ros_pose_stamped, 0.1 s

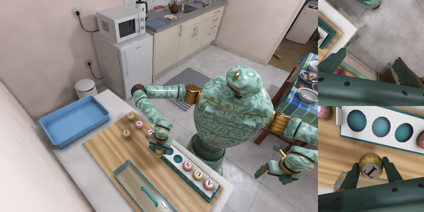R 435 -287 947, 1 0 -100, -10 99 0, 52. L 381 243 1023, 0 0 -100, -21 98 0, 110. Base. Camera 860 -144 1770, -64 -25 -72, -41 91 5
right_pose: {position: {x: 0.4350, y: -0.2868, z: 0.9469}, orientation: {x: -0.052, y: 0.999, z: -0.001, w: 0.006}}
right_gripper: {position: 0.0523}
left_pose: {position: {x: 0.3814, y: 0.2427, z: 1.0231}, orientation: {x: 0.103, y: -0.995, z: -0.001, w: 0.000}}
left_gripper: {position: 0.1100}
base: {forward: 0.0000, left: 0.0000, turn_left: 0.000}

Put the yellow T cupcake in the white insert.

right_pose: {position: {x: 0.4106, y: -0.2316, z: 0.9458}, orientation: {x: -0.193, y: 0.981, z: 0.003, w: 0.003}}
right_gripper: {position: 0.0516}
left_pose: {position: {x: 0.3813, y: 0.2427, z: 1.0231}, orientation: {x: 0.103, y: -0.995, z: -0.001, w: 0.000}}
base: {forward: 0.0000, left: 0.0002, turn_left: 0.000}
